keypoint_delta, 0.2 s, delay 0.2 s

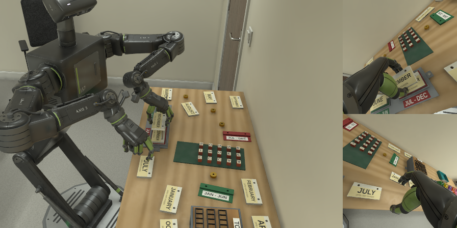R -94 736 867, -1 100 1, 93 1 -37, 72, tips 15 3 124, 23 91 125, 6 90 125, -10 41 65, -22 39 60. L -26 784 1129, 1 100 4, -100 1 2, 51, tips 15 -13 124, 24 -79 125, 7 -79 125, -10 -43 56, -22 -42 51. Base. Camera 880, 2 55 84, 100 -3 0

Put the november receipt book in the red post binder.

R500500500504501498496501502t500500500i500500500m500501500r500500499l500500500 L501503499514500500485501501t501485498i500508499m499508499r500500500l501501500 B500500500
